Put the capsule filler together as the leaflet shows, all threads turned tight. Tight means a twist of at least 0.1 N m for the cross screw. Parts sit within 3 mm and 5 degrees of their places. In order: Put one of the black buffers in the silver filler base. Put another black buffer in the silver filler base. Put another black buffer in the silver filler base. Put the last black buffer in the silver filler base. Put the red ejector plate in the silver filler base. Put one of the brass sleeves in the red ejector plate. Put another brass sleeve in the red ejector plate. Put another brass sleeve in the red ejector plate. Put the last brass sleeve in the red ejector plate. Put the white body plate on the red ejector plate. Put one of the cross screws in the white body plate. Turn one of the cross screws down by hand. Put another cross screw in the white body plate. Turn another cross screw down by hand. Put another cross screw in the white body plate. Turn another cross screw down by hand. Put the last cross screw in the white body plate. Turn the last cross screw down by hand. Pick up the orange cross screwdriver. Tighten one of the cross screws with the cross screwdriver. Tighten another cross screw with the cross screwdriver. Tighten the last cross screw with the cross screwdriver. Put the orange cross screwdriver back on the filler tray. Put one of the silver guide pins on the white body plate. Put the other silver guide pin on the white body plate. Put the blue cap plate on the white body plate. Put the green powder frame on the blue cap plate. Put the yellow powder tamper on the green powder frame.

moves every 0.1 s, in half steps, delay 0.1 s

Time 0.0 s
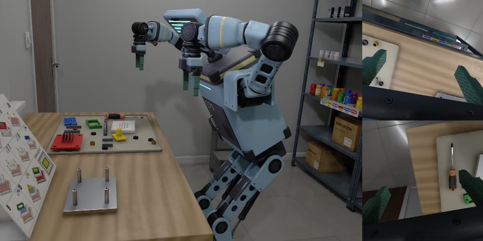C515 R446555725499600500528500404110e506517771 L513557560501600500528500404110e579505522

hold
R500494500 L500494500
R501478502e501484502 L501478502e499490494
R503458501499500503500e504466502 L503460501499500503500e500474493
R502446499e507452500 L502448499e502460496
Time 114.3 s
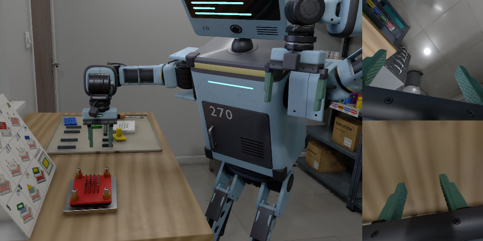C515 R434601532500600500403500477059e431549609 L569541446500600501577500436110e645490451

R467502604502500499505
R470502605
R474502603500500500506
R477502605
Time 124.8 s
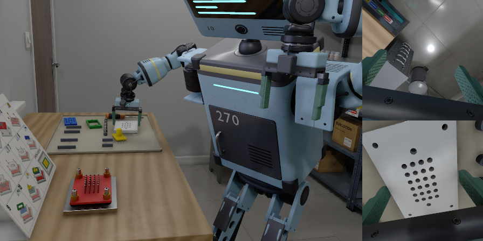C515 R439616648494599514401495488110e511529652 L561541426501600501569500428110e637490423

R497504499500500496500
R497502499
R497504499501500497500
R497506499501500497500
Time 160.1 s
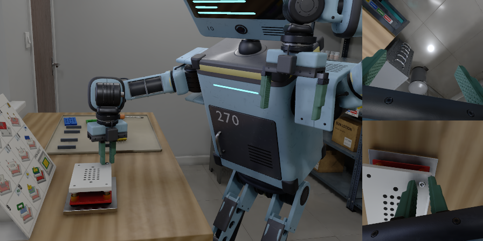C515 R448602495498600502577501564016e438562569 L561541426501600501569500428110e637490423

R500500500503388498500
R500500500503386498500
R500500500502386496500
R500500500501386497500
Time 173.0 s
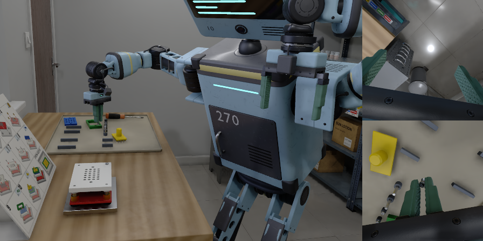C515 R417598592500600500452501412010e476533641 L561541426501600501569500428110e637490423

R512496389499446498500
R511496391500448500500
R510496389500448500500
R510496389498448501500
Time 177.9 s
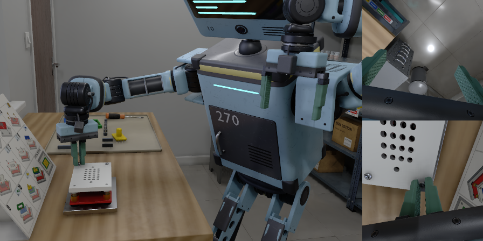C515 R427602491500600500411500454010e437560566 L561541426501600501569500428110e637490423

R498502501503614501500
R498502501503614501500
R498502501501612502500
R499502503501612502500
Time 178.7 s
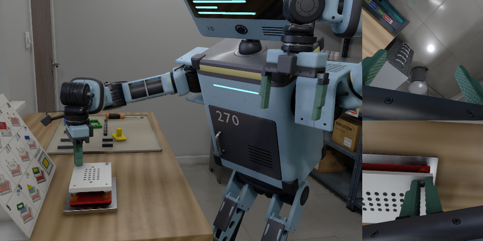C515 R427603491501600500474500596010e439566565 L561541426501600501569500428110e637490423

R500502500501612502500e502506499
R500502500500614500500
R500502500500614500500
R500502500502612499500
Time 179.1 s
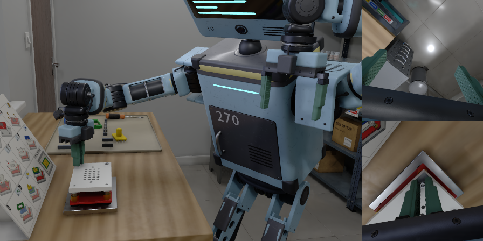C515 R427603491500600500554500584009e439568565 L561541426501600501569500428110e637490423

R500500500502612499500
R500500500501598502510
R500500500500522500507e496484505
R500500500500436500500e487458513
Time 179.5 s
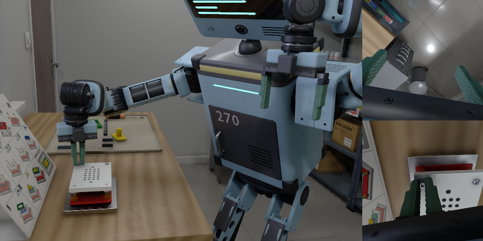C515 R427603491500600500596500528019e440568564 L561541426501600501569500428110e637490423

R498500501500394500500
R500502500499388498500
R502498499499388498500
R500500500499388498500e496482505
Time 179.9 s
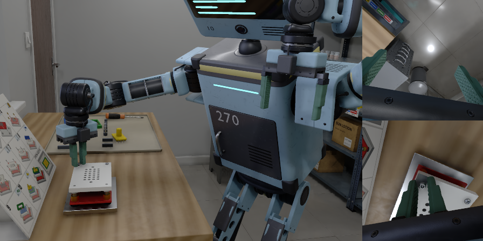C515 R427603491500600500560499580016e438564566 L561541426501600501569500428110e637490423

R500500500499386498500
R500498500497386499500
R500502500498386501500
R500500500500388500500
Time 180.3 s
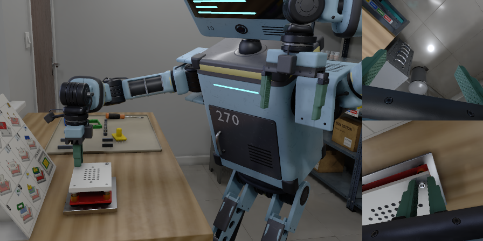C515 R427603491501600500480500598016e438561566 L561541426501600501569500428110e637490423

R500500500499388498500
R500500500499388498500
R500500500500388500500
R500500500498386501500
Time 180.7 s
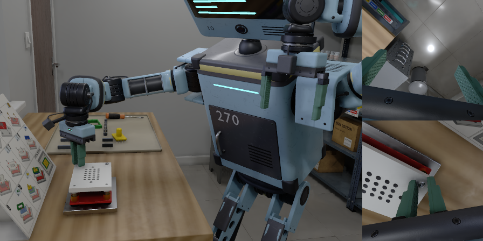C515 R427603491501600500414500551016e437559567 L561541426501600501569500428110e637490423

R500500500499386498500
R500500500499388498500
R500500500499388498500
R500500500499388498500
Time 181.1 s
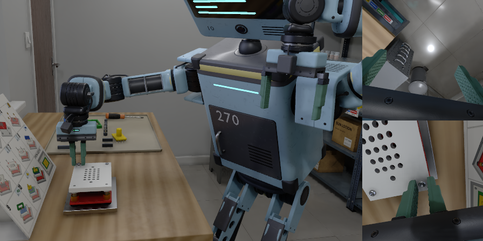C515 R427603491500600500408500461016e437558567 L561541426501600501569500428110e637490423

R500500500500386500500
R500500500498386501500
R500500500499388498500
R500500500499388498500
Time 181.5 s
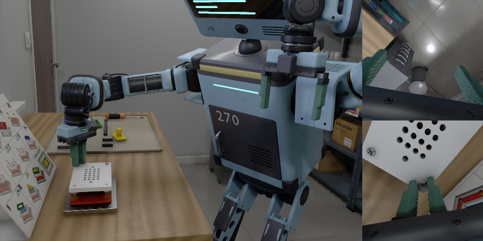C515 R427603491500600500468500405016e437556567 L561541426501600501569500428110e637490423

R500500500499386498500
R500500500500386500500
R500500500500388500500e498488501
R500500500499388498500
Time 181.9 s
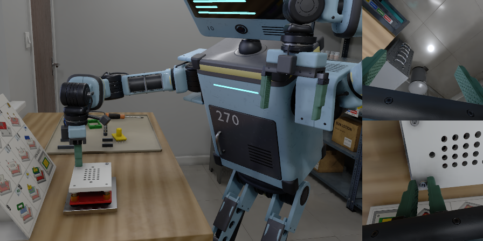C515 R427603491500600500539500408016e437556567 L561541426501600501569500428110e637490423

R500500500499388498500
R500500500500394500500
R500500500500432500500
hold
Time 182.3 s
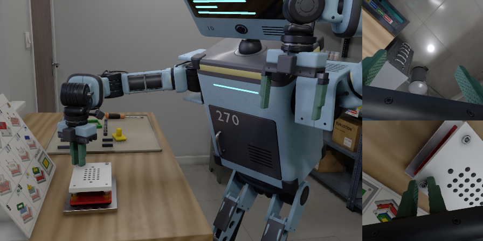C515 R427603491500600500596500472016e436554567 L561541426501600501569500428110e637490423

R500500500
R500500500500500500500
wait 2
R500500500500546500484
R500500500500594500500
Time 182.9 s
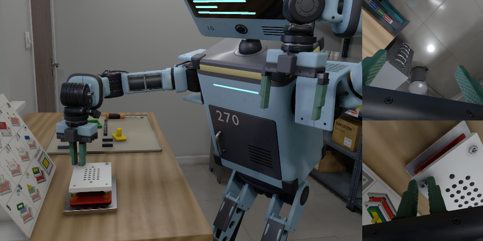C515 R427603491500600500597500476016e436554567 L561541426501600501569500428110e637490423

R500500500501612502500
R500500500501612502500
R500500500501612502500
R498500501500614500500
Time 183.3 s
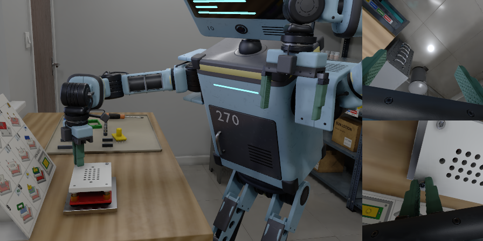C515 R427603491500600500546500411010e437556567 L561541426501600501569500428110e637490423

R498500501500614500500e498498501
R498500501501614502500
R498500501501614502500
R497500502503612501500
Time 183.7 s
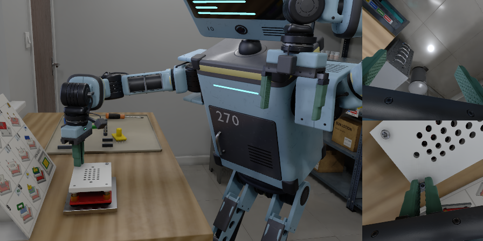C515 R427603491501600500474500403010e436556567 L561541426501600501569500428110e637490422

R497500502503612501500
R497500502501614502500
R499500503501614502500
R499500503501614502500
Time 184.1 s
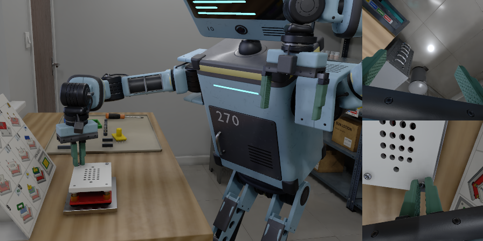C515 R427603491501600500407501464010e437558567 L561541426501600501569500428110e637490423

R499500503503614501500
R499500503503614501500
R499498503503612501500
R499498503501612502500
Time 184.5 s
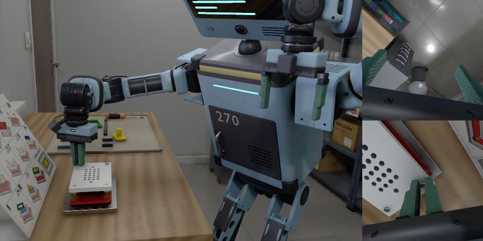C515 R427603491501600500411501546010e437560567 L561541426501600501569500428110e637490423

R499498503501612502500
R499498503503614501500e502502499
R499498503503614501500
R499498503503614501500
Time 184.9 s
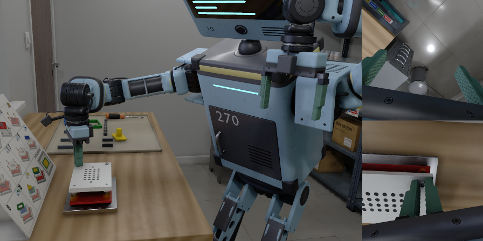C515 R427603491501600500474500597010e438561566 L561541426501600501569500428110e637490423

R499498503503612501500
R501498502503612501500
R500498500501614502500
R500498500501614502500
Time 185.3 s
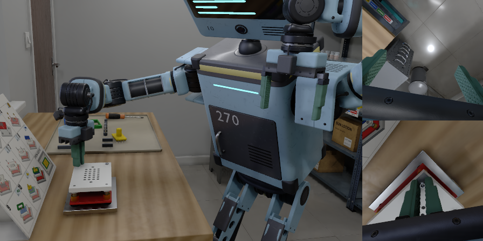C515 R427603491501600500545500589010e438563566 L561541426501600501569500428110e637490423

R500498500500612500500
R498498501500598500510
R498498501500520500506
R500500500500436500500
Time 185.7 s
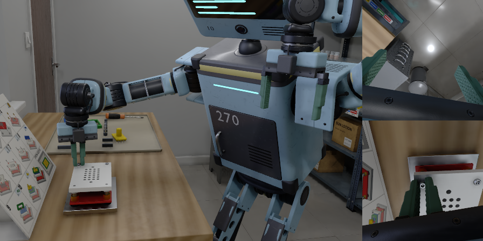C515 R426603491500600500596500527020e439565566 L561541426501600501569500428110e637490423

R502502499500396500500
R502500499500388500500
R500500500499386498500
R500500500499386498500e496482505
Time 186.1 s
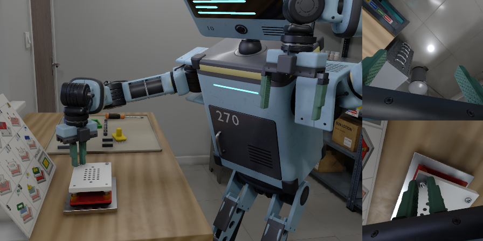C515 R427603491500600500552500586016e438563566 L561541426501600501569500428110e637490423

R500500500500386500500
R500498500500388500500
R501502502499388498500
R498500501497386499500
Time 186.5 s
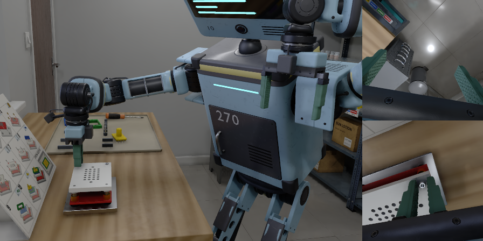C515 R427603491500600501471500596016e437560566 L561541426501600501569500428110e637490423

R500500500497386499500
R502500499500388500500
R500500500500388500500
R500500500499386498500
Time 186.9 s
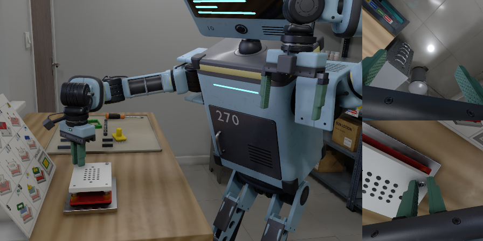C515 R427603491500600500409500542016e437559567 L561541426501600501569500428110e637490423

R498500501499386498500
R500500500499388498500
R500500500499388498500
R500500500500388500500
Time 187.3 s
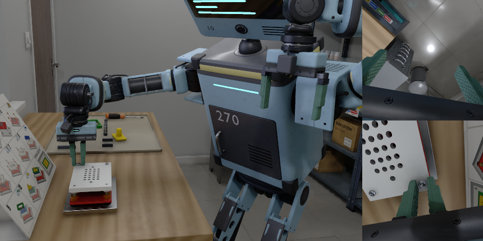C515 R427603491501600500408501461016e437558567 L561541426501600501569500428110e637490423

R500498500498388501500
R500498500497386499500
R500500500499386498500
R500502500500386500500
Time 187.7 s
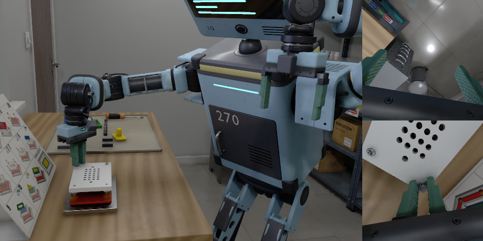C515 R427603491500600500468500405016e437556567 L561541426501600501569500428110e637490423

R500500500500388500500
R500500500499388498500
R500500500499388498500e498488501
R500500500500388500500
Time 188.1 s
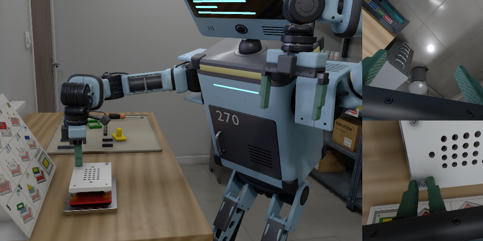C515 R427603491501600500548500412016e436555567 L561541426501600501569500428110e637490423

R500498500500386500500
R500500500499394498500
R500500500499434498500
R500500500500476500500
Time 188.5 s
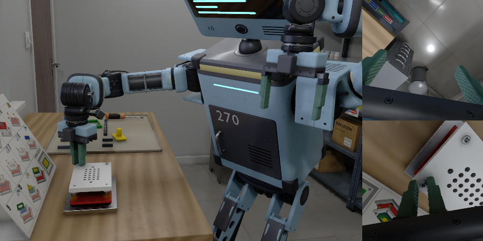C515 R427603491501600500594499465016e436554567 L561541426501600501569500428110e637489423

hold
hold
R500500500500546500484
R500500500500592500500
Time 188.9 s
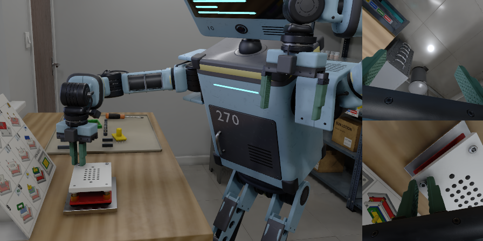C515 R427603491501600500597500476016e436554567 L561541426501600501569500428110e637489423

R500500500501612502500
R498500501501614502500
R498500501501614502500
R498500501501612502500
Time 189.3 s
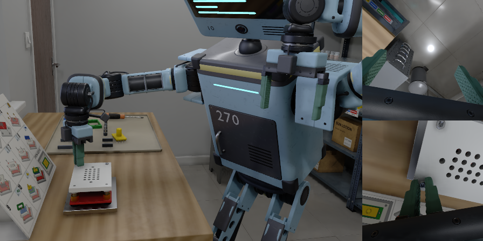C515 R427603491500600500555500416010e437555567 L561541426501600501569500428110e637489423

R498500501501612502500e500500500
R498500501502614499500
R497500502502614499500
R497500502501614502500
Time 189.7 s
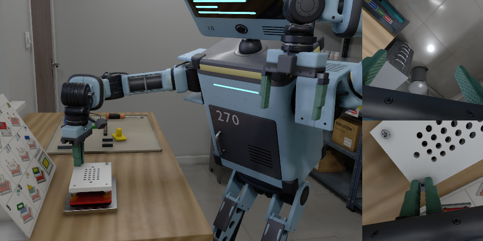C515 R427603491501600500464500407010e437556567 L561541426501600501569500428110e637489423

R497500502502614503500
R498500504503612501500
R499500503501612502500
R499500503501614502500
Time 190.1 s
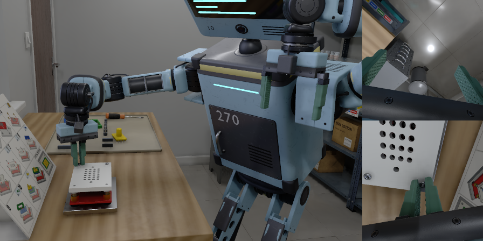C515 R427603491501600500411501454010e437558567 L561541426501600501569500428110e637489423

R499500503503614501500
R499500503503614501500e499500498
R499500503503614501500
R499500503501612502500
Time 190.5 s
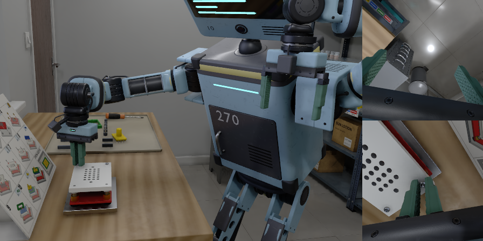C515 R427603491500600500411500546010e437559567 L561541426501600501569500428110e637490422

R499500503501612502500
R499500503502612499500
R499500503502614499500
R499500503503614501500
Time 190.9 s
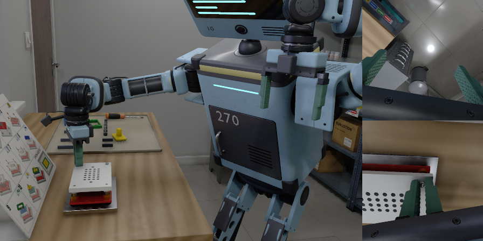C515 R427603491501600500464501593010e437560567 L561541426501600501569500428110e637490423

R499500503503612501500
R501498502503612501500
R500498500503614501500
R500498500503614501500
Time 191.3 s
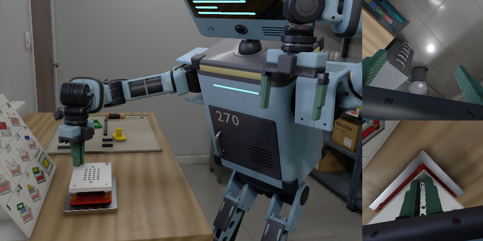C515 R427603491501600500554500584010e438563566 L561541426501600501569500428110e637490423

R500498500501612502500
R498498501501598502510
R498498501500520500506
R500500500499436498500
